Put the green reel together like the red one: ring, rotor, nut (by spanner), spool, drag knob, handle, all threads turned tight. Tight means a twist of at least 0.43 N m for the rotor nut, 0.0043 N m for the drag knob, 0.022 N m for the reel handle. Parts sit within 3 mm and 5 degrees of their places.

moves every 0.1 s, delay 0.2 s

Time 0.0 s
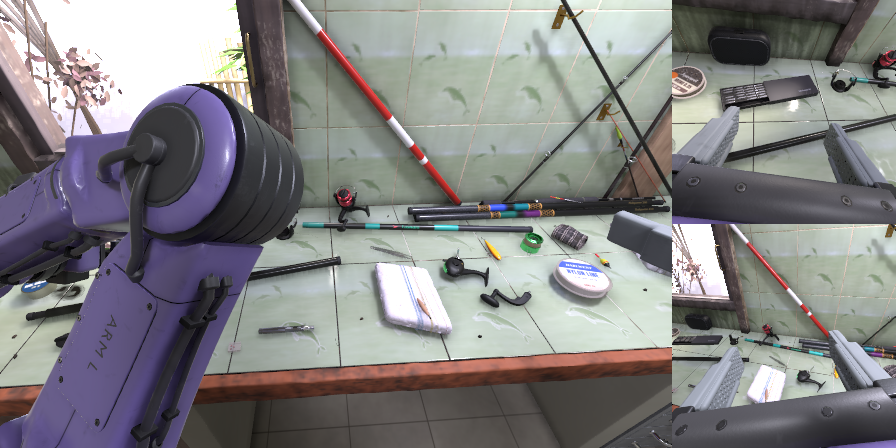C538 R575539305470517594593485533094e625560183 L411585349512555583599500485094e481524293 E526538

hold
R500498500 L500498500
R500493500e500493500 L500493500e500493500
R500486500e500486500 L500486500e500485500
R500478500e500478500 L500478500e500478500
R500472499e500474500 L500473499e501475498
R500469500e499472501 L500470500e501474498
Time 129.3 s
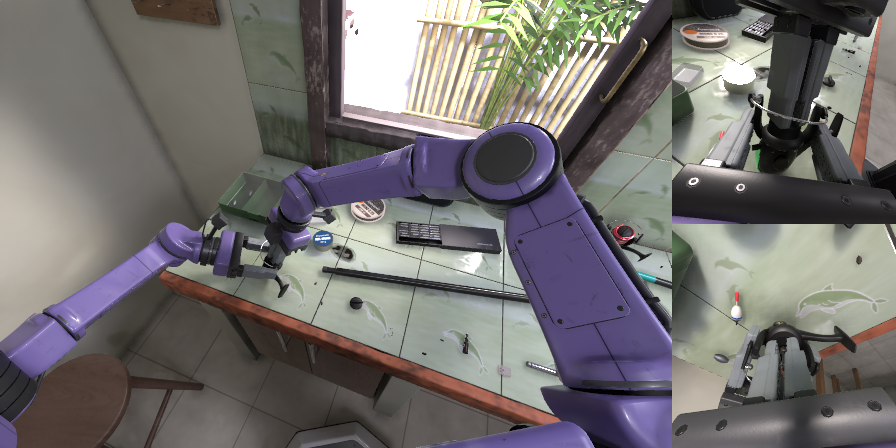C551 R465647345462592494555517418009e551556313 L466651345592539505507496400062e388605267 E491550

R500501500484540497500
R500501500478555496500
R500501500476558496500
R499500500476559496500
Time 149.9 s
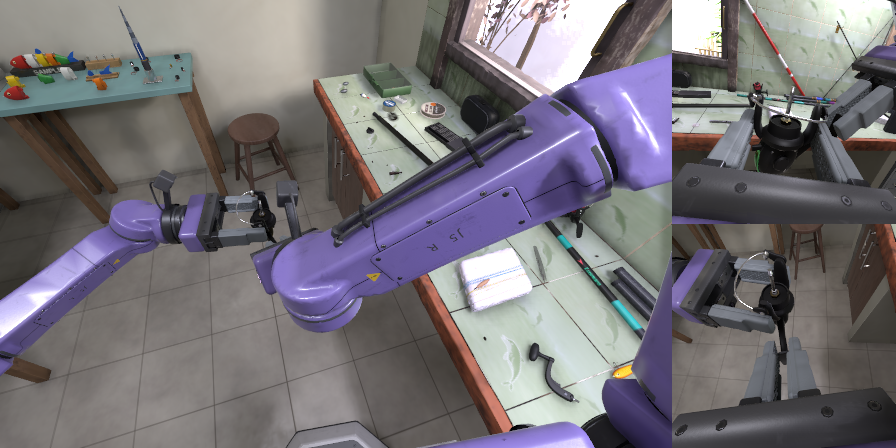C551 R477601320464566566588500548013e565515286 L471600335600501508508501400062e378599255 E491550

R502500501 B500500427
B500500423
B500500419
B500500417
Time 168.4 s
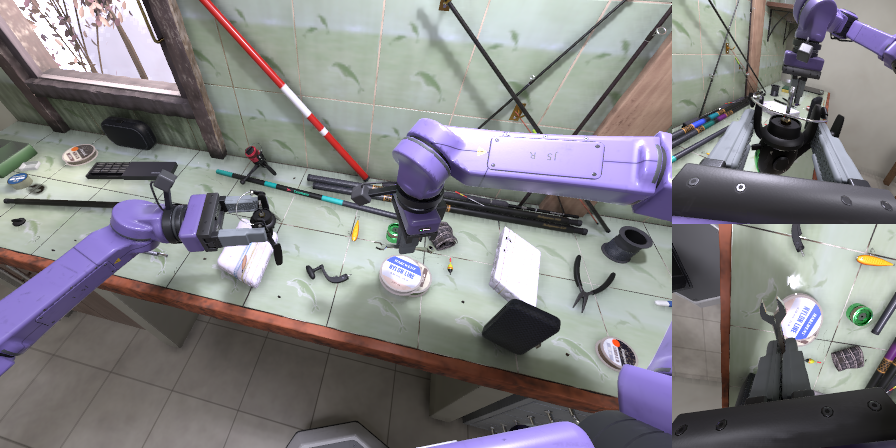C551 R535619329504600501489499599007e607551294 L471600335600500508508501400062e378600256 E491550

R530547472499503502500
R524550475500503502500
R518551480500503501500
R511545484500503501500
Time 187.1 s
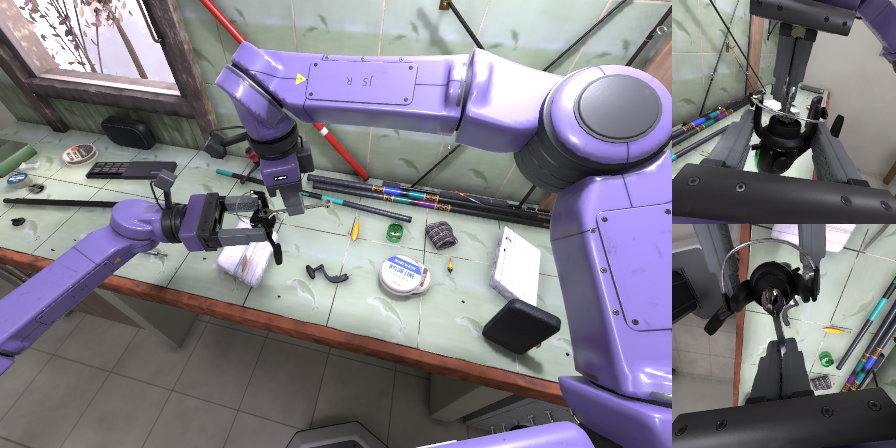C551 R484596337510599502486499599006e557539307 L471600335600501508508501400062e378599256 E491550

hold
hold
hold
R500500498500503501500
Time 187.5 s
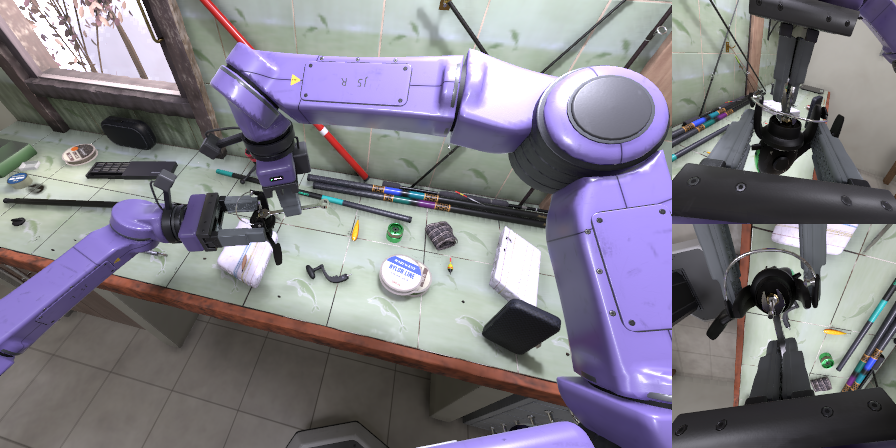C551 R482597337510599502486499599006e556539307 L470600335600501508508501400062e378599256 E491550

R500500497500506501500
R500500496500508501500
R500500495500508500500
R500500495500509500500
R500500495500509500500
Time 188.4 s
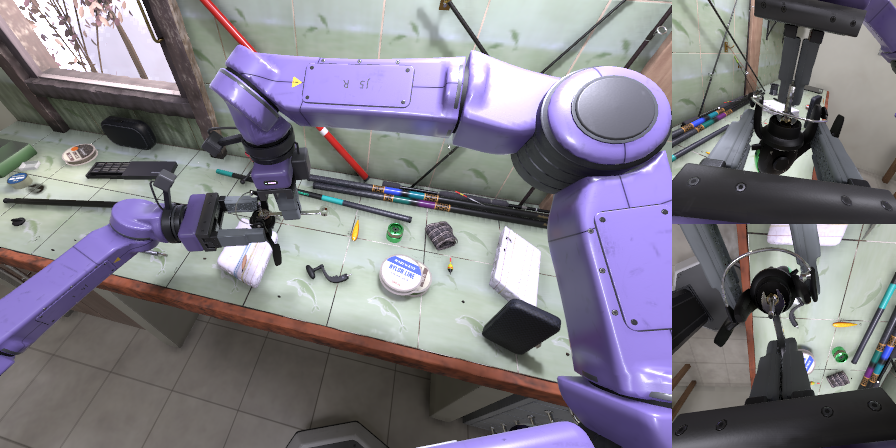C551 R482597334510599501502499600007e557539307 L470600335600501507507501400062e378599256 E491550

R500500496499508501500
R500500497499507501500
R500500498500505500500
R499500498500505500500
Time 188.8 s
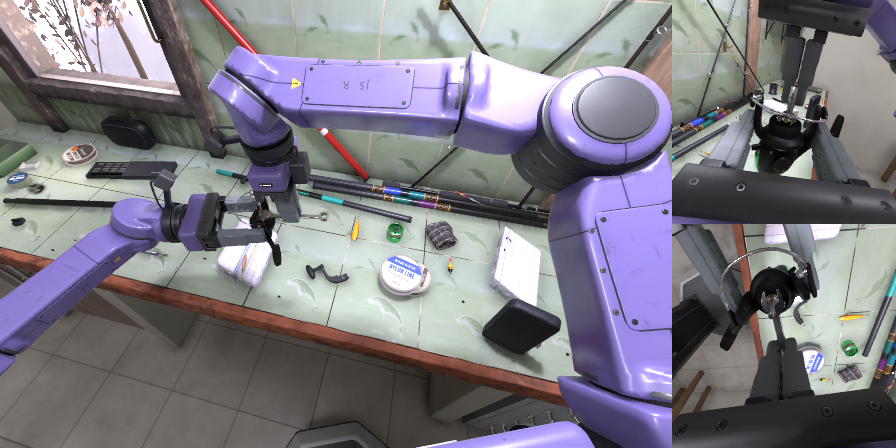C551 R482597333510599500513499599007e557539307 L470600335600501506506501400062e379599256 E491550

R499500498500505500500
R499500498
R500500498500505500500
R500500500500500500500 L500499500500500500500
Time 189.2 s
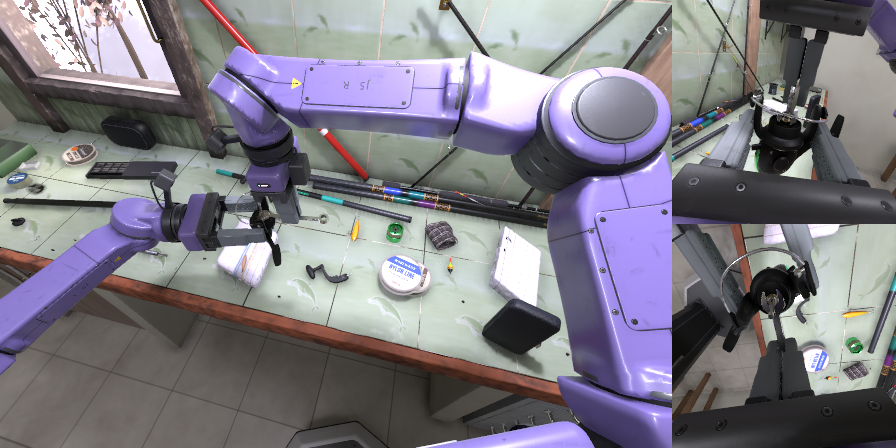C551 R482597332510599499517500599007e557540307 L470600335600501506506501400062e379599256 E491550

hold
L500500500
hold
hold
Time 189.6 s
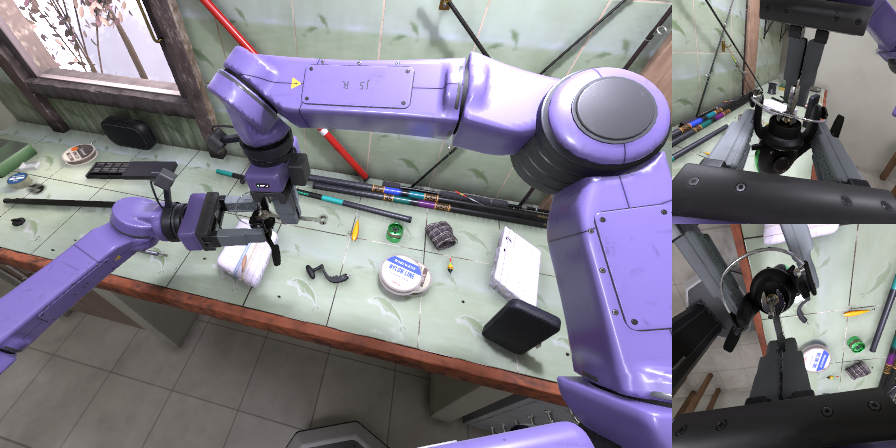C551 R482597332510599498518500598007e557540307 L470600335600501505505501400062e379599256 E491550

hold
R501499499501503500500
R501499498501506500500
R501499497501508500500
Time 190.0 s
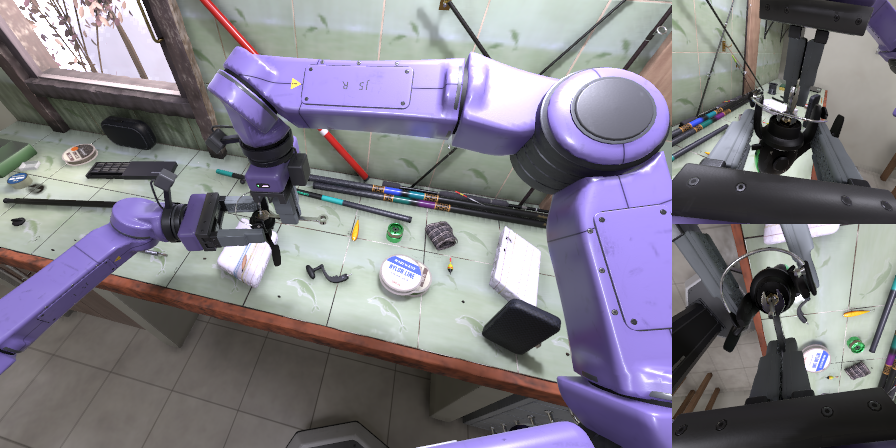C551 R482597332510599498518500598007e557540307 L470600335600501505505501400062e379599256 E491550

R500499496500510500500
hold
R500500499
hold
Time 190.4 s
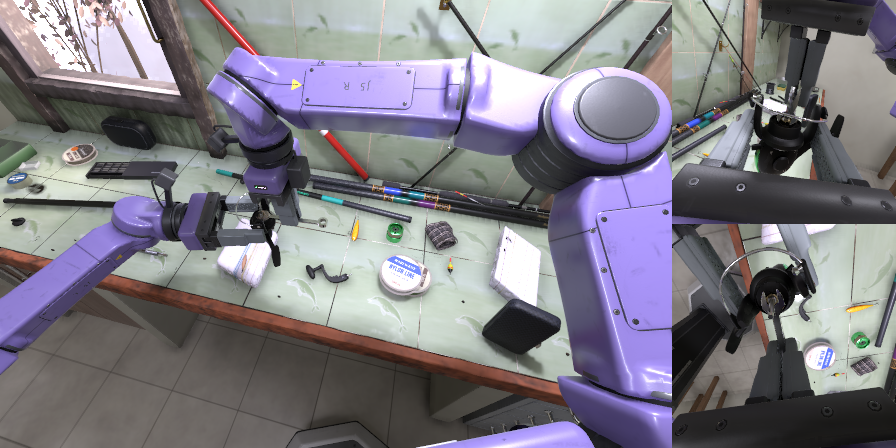C551 R482597331510599498525499597007e557540307 L471600334600501504504502400062e379599257 E491550

R500500500501504500500
hold
hold
hold
R502499502501497500500
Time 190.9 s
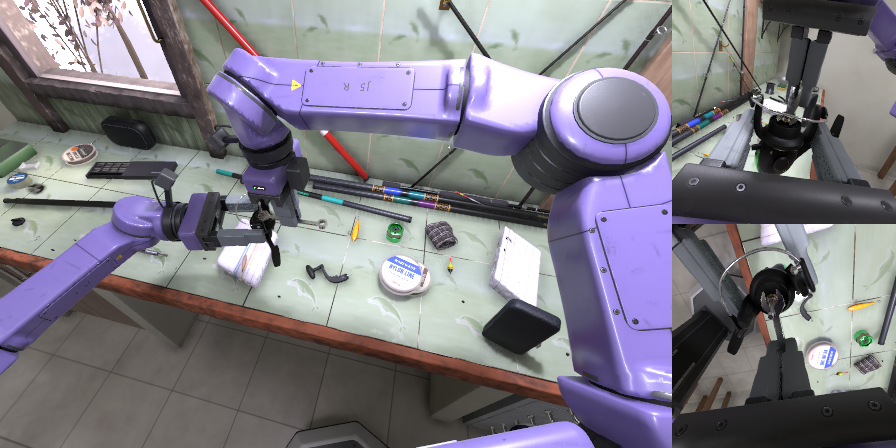C551 R482597331510599498527499596007e557540307 L470600335600501504504502400062e379599257 E491550

R503499504501493501500
R503495503 L500499500499497500500
R504489500
R505483499 L500499499
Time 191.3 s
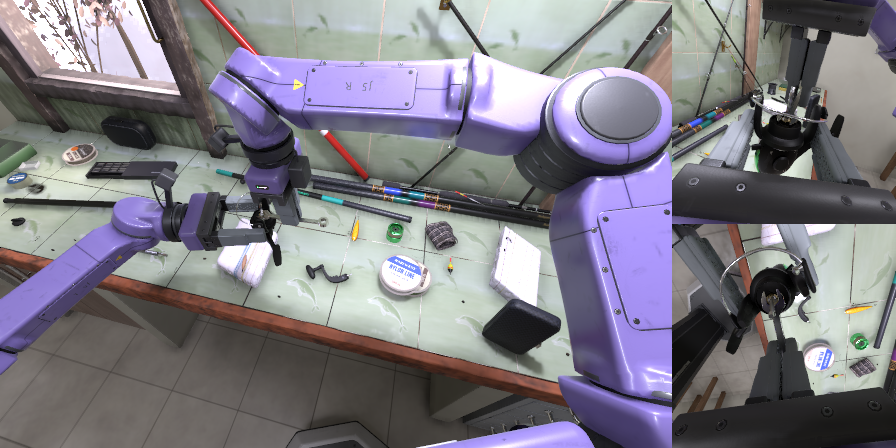C551 R483597332509600499522499598007e558540307 L471600335600501506506501400062e379599257 E491550

R506479498
R507476497
R510475497
R525480497 L500499499501501500500
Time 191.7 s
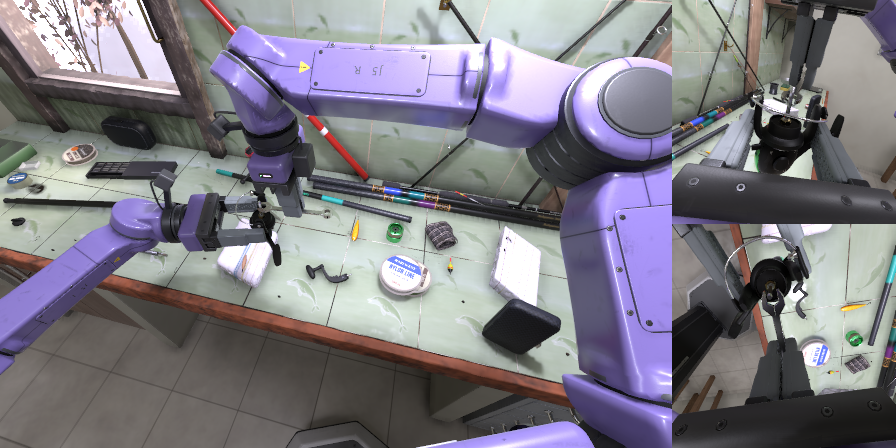C551 R484591332509600500521499598006e559537306 L470600335600501507507501400062e378599256 E491550

R542488498500501499500
R557495498500502499500 L501499500
R562499498500506500500
R562503498502521500500
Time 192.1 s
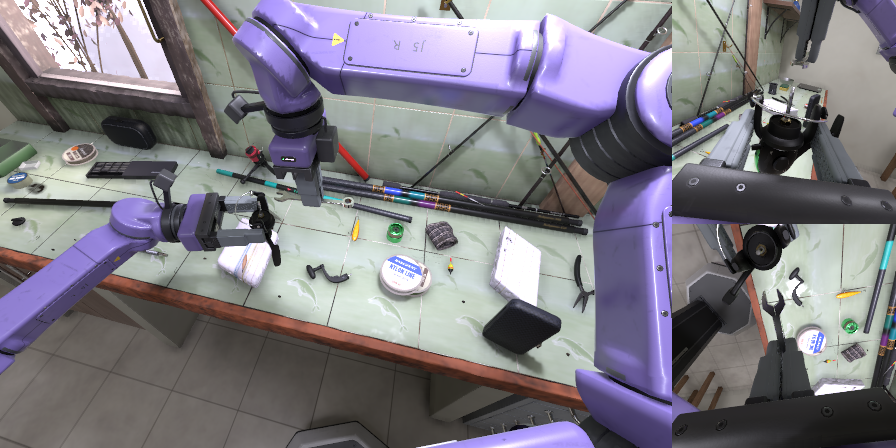C551 R495584331509600500521498598006e567533304 L470600335600501506506501400062e379599256 E491550

R560507498503537500500
R558512497504548500500
R557515498504552500500
R557517498504553500500
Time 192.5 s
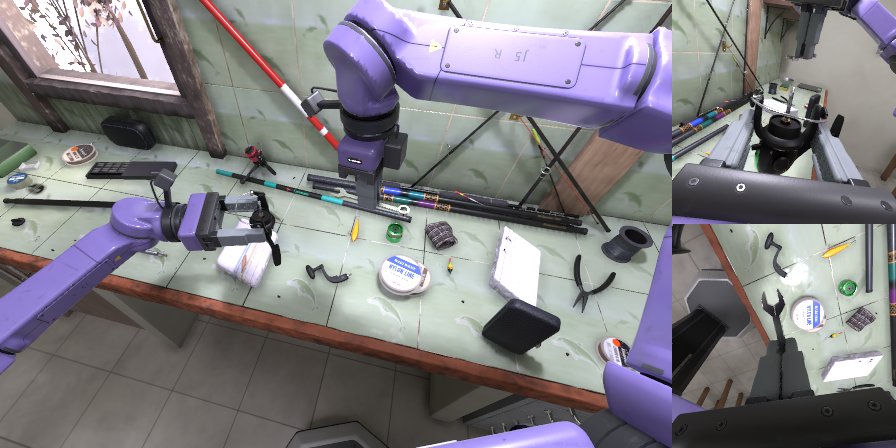C551 R517585330508600500549496587006e587535299 L470600335600501506506501400062e379599256 E491550

R556519498504553500500
R556520498504553500500
R555520498503553500500
R555519498503553500500
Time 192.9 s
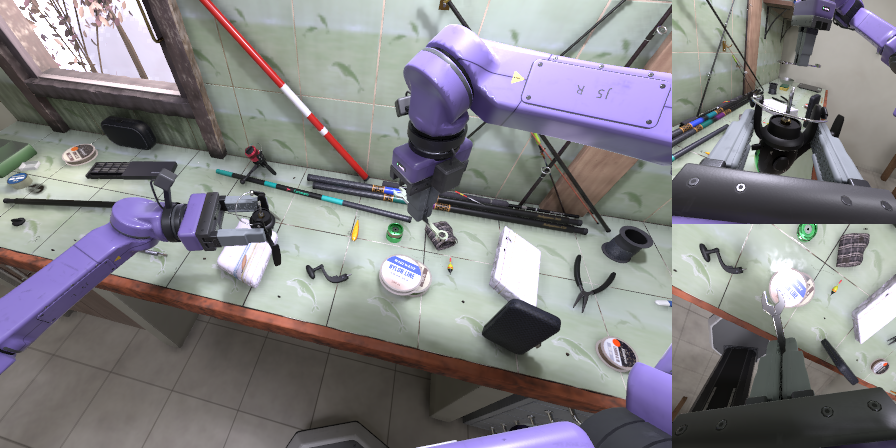C551 R537592329507600500592493538006e605542291 L470600335600501506506501400062e378599256 E491550

R556520498503552500500
R556520498504552500500
R556520498503553500500
R555520498503553500500
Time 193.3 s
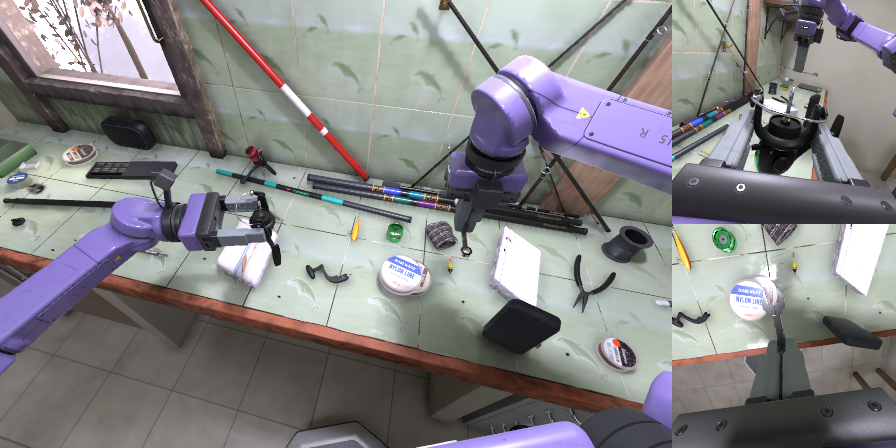C551 R557599329506600500596494474006e619552280 L470600335600501506506501400062e379599256 E491550

R556520498502553501500
R556520498503553500500
R556520498502553500500
R556520498502553500500
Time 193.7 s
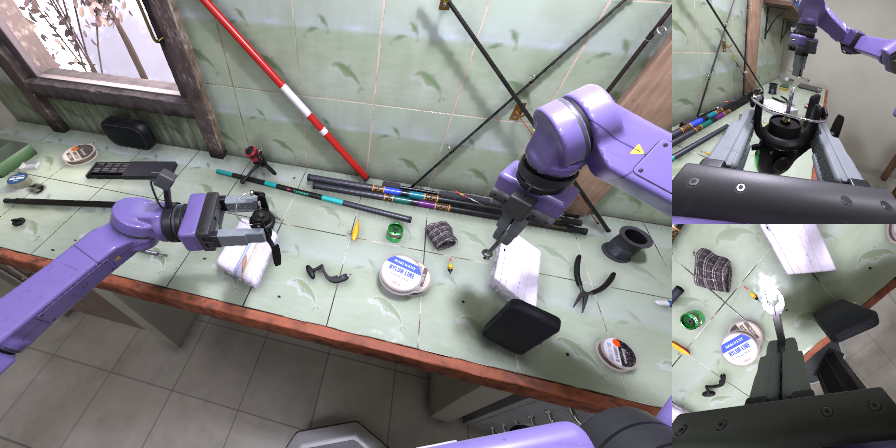C551 R578606328504600500560498420006e629565267 L470600335600501506506501400062e379599256 E491550

R556520498502553500500
R556520498502553500500
R556520498501553500500e502520474
R556520498501553500500
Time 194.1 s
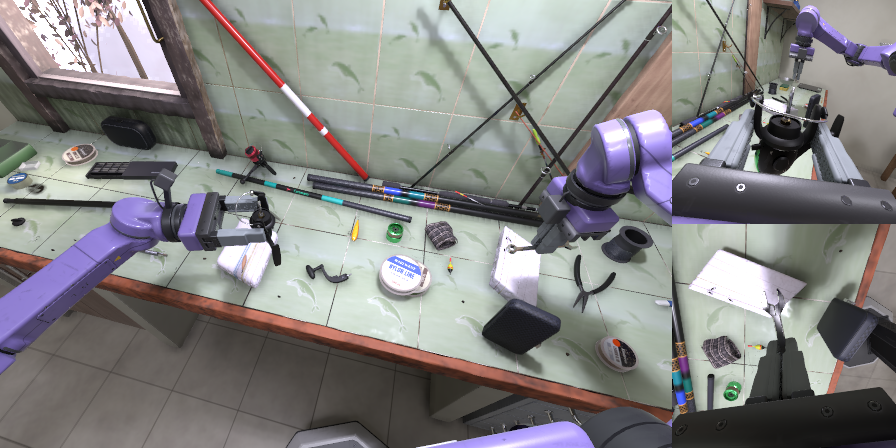C551 R598613327503600501498501400006e632577255 L470600335600501506506501400062e378599256 E491550

R556519499501553500500
R556519499502553500500
R557520498501553500500
R557520498501553501500
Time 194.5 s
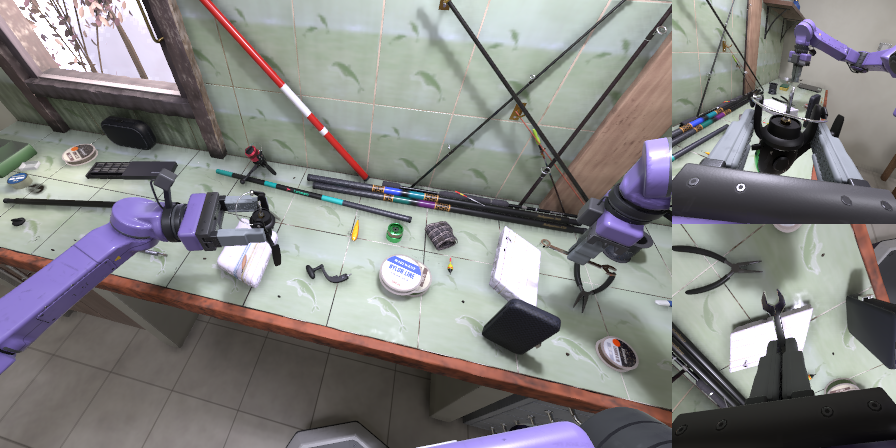C551 R618620326502600500436501423006e632584247 L470600335600501506506501400062e378599256 E491550

R557520498501552501500
R556519498501552500500
R556520498500552500500
R556521498500547500500
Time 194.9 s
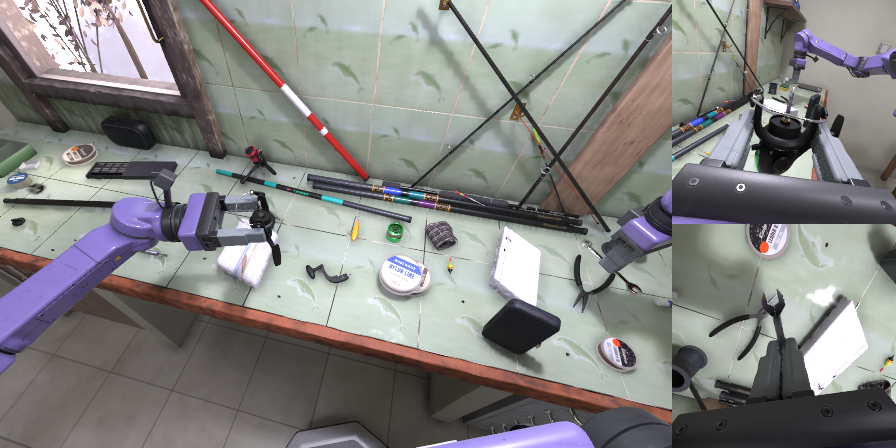C551 R638628326500600501402500478006e632589243 L470600335600501506506501400062e378599256 E491550

R556523498500538500500
R554529498500524500500
R549536499
R537541499
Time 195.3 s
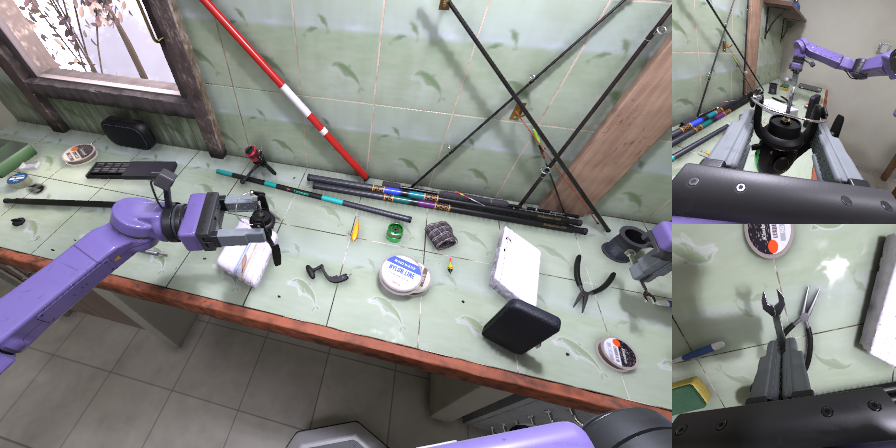C551 R658636325499600500405499532006e631592246 L470600335600501506506501400062e378599256 E491550

R524542500e497504508
R512537500501500498500e499501504
R505530500
R502522499
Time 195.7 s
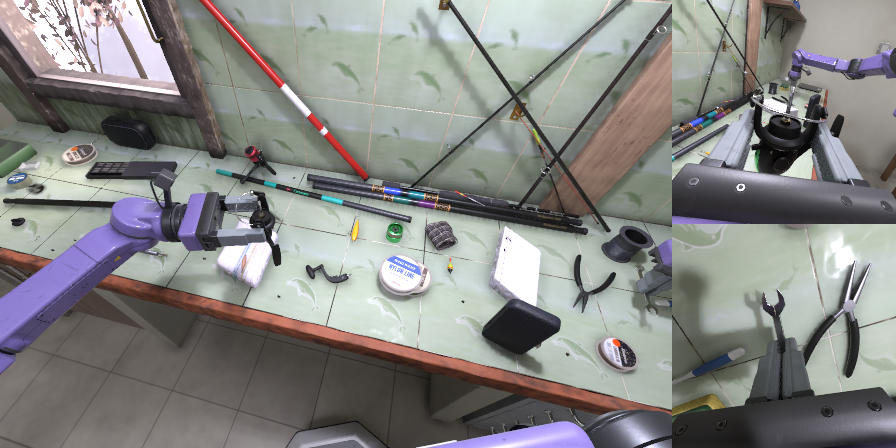C551 R670650325499600500407499537006e630593250 L470600335600502506506501400062e378599256 E491550

R501517500
R500510500
R500504500
hold
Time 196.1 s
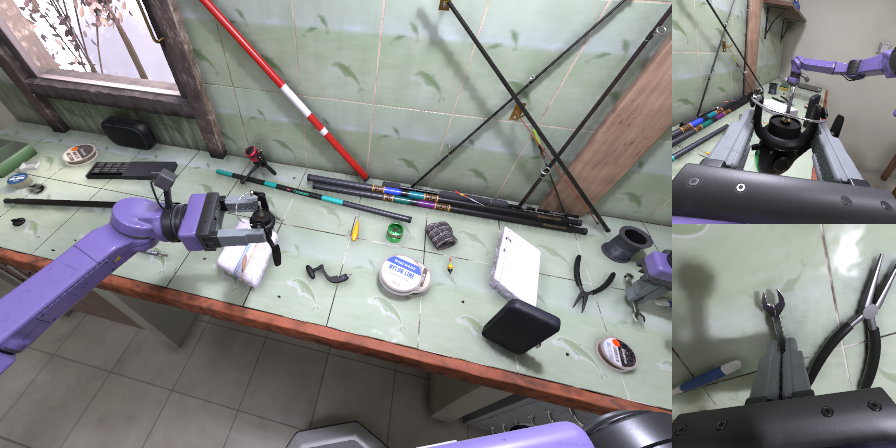C551 R671659325500600501407500537006e630594251 L470600335600501506506501400062e378599256 E491550

hold
R500500500
R500502500
R500504500
R500505500
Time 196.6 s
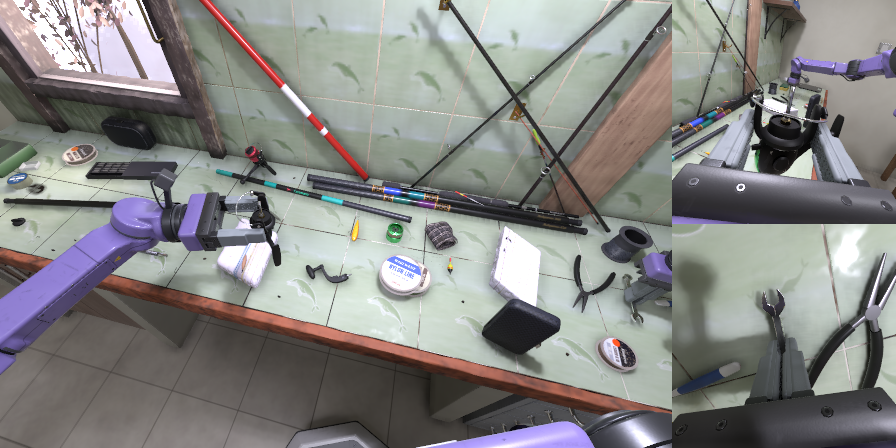C551 R671660325500600501407500537006e630594251 L470600335600501506506501400062e379599256 E491550

R500505500
R500505499
R500504499
R500504500
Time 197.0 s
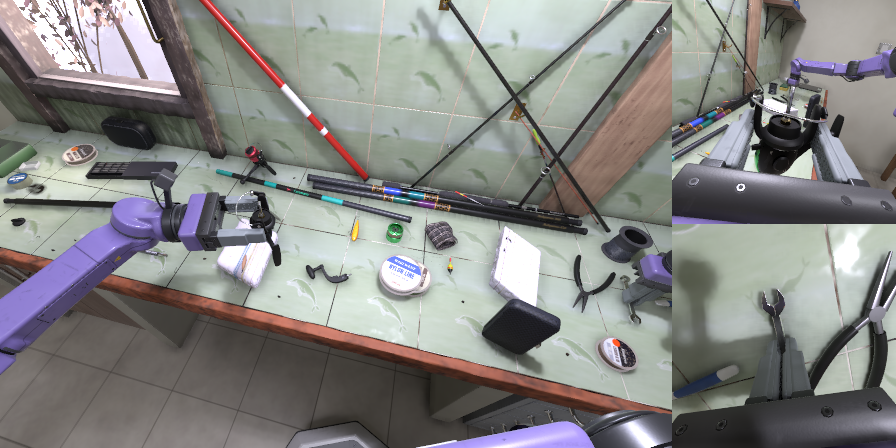C551 R671661325500600501407500537006e629595252 L470600335600501506506501400062e378599256 E491550

R500503500
R500503500
R500503500
R500503500
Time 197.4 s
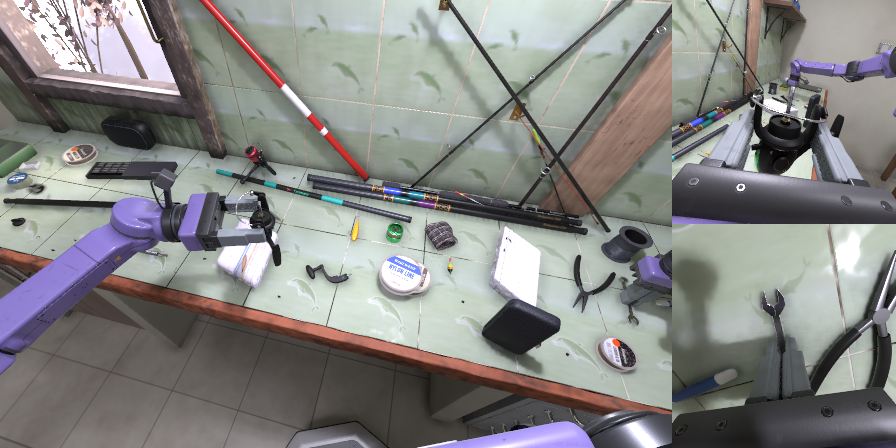C551 R671663325500600501407500537006e629596252 L470600335600501506506501400062e378599256 E491550

hold
R500500500500500500500
hold
hold
hold
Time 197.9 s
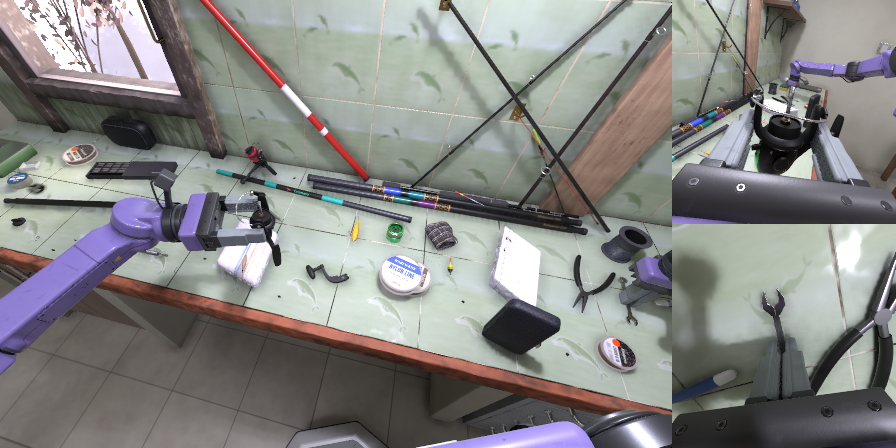C551 R671663325500600501407500537006e629596252 L470600335600501506506502400062e379599256 E491550

hold
hold
R500500499500500500513
hold
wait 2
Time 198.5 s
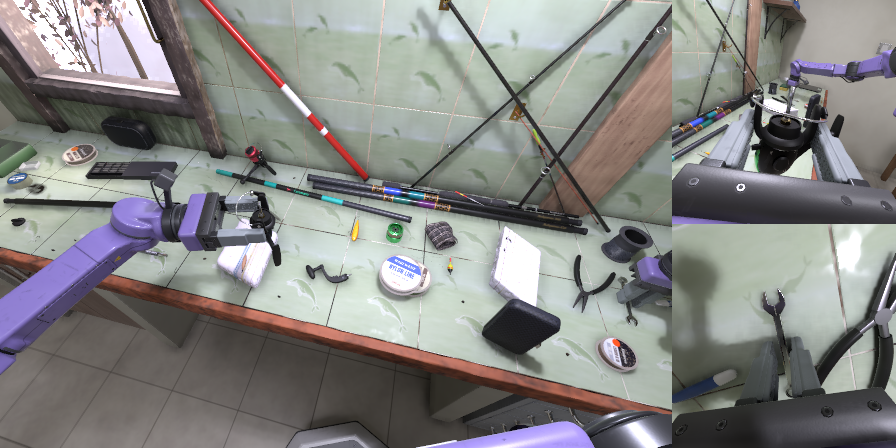C551 R671663325500600501407500537019e629596252 L470600335600501506506501400062e378599256 E491550

R498485501500498501500
R493471503501494501500
R478462509504480501500
R461466514507466500500
R449474519510456500500
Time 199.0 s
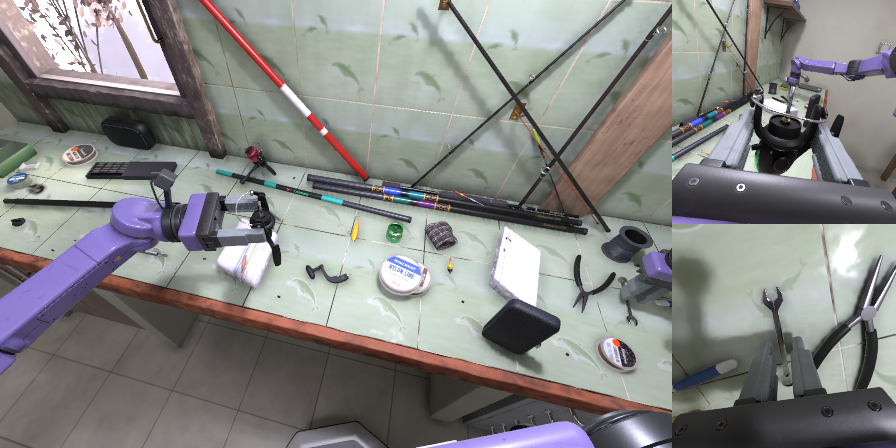C551 R669657325500600502406499533019e630594251 L470600335600501506506501400062e378599256 E491550

R443483521511454499500
R441489523512453498500
R439491523513453496540
R439491523513453495540
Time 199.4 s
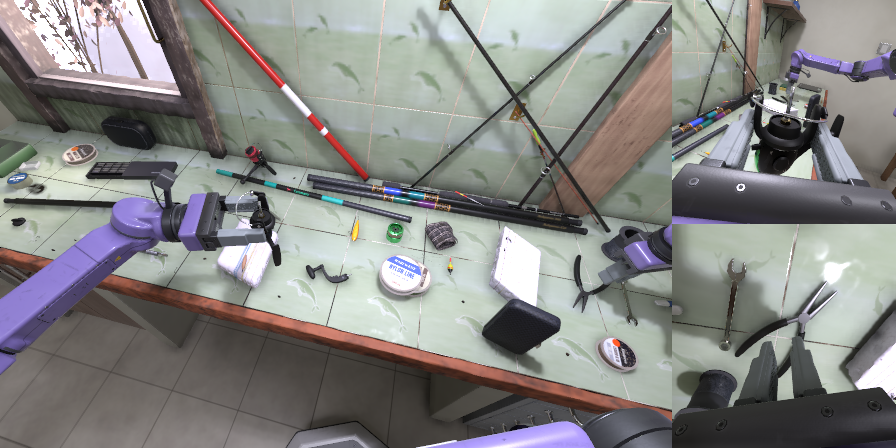C551 R651648332497599513402500480019e630595245 L470600335600501506506501400062e379599256 E491550

R439490523514453493540
R439491523514454491514
R439491523515454490500
R439491523515455489500
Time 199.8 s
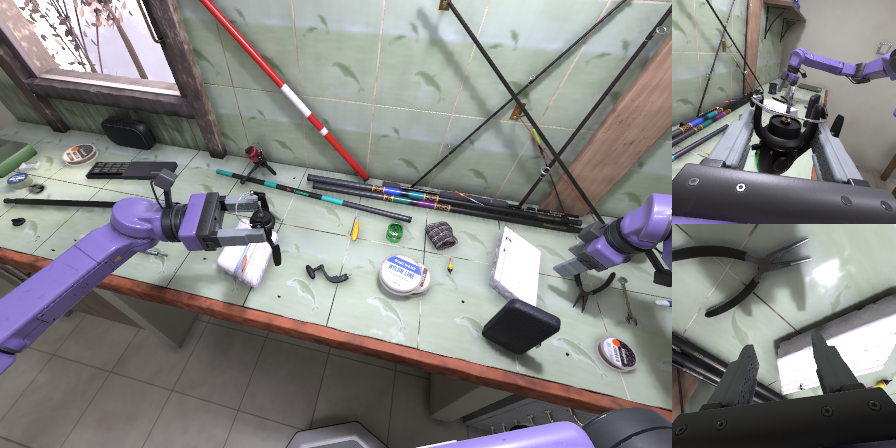C551 R630645341493596526430514430062e630597243 L470600335600501506506501400062e379599256 E491550

R439490523516455488500
R439490524516456486500
R438490523517457484500
R439490523517458483500
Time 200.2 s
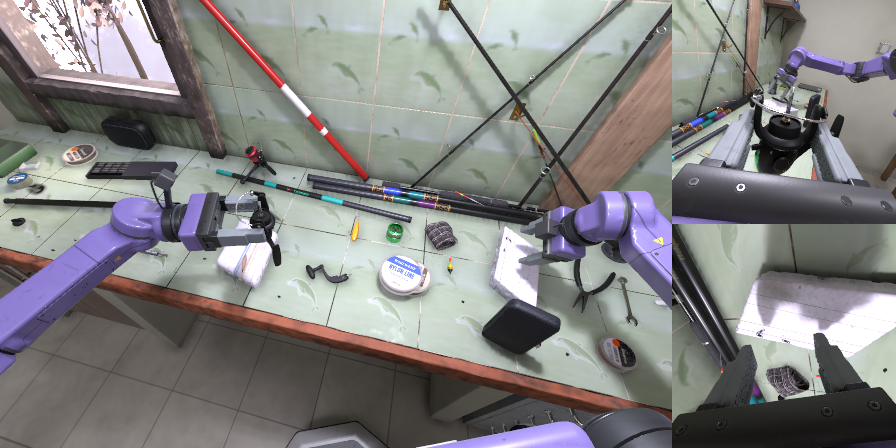C551 R608641349489592539482536409064e630595245 L470600335600501506506501400062e379599256 E491550

R439490523518459481500e504458531
R440489524518459480500e500436541
R440490523518460479500
R440489523518461477500
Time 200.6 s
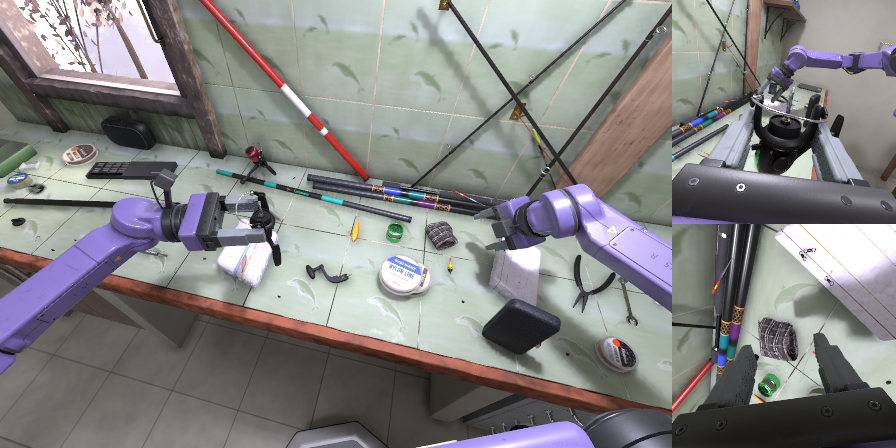C551 R586637358486585551538552423064e631586254 L470600335600501506506501400062e378599256 E491550

R440490522519462476500
R438491522519463475500
R439494522520464474500
R442502521520465473500
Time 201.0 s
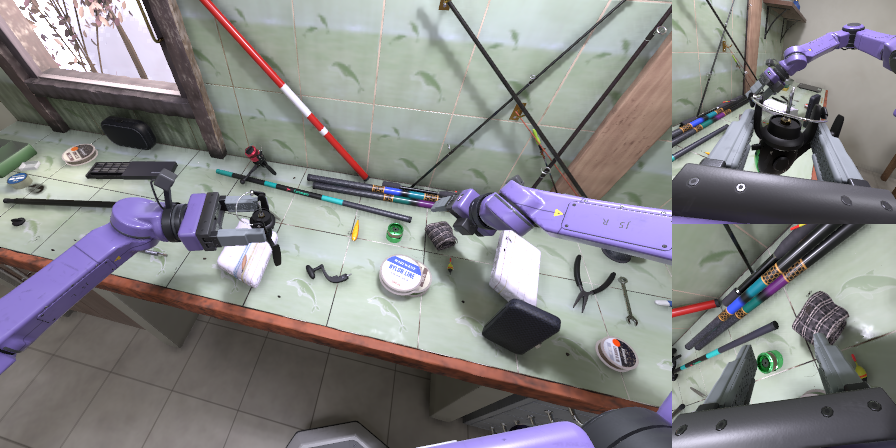C551 R564634366483577561582546465064e626559273 L470600335600501506506501400062e379599256 E491550

R448513519520467473500
R462524514517472476500
R478531509514478480500
R492530504509487488500
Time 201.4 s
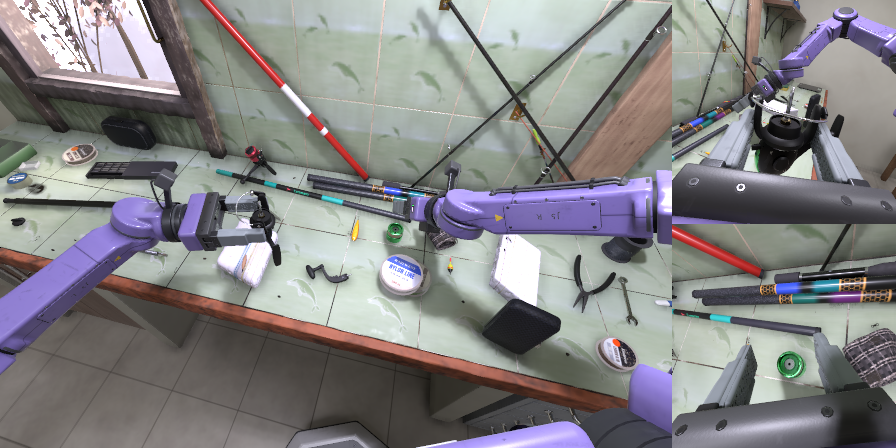C551 R544636374480568571598517512064e611551290 L470600335600501506506501400062e379599256 E491550

R499524502
R501515500
R501506500501500500500
hold
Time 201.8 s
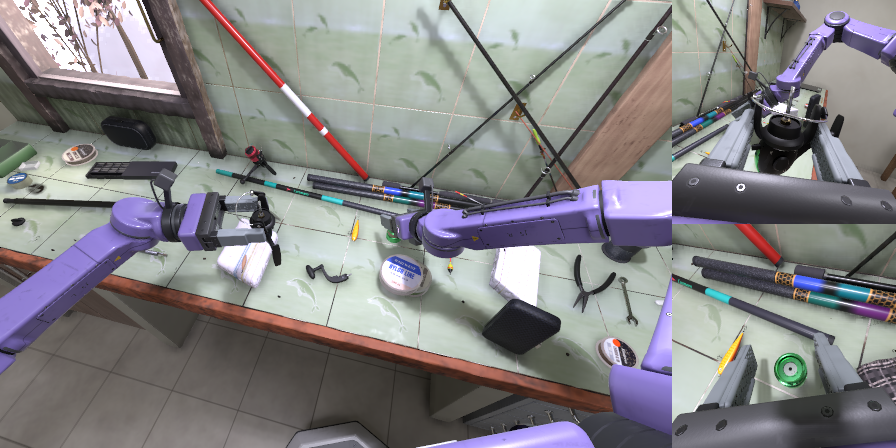C551 R540646375478564574596501528064e605557298 L470600335600502506506501400062e378599256 E491550

hold
hold
R501508501500500499500
R500516501
R500519501
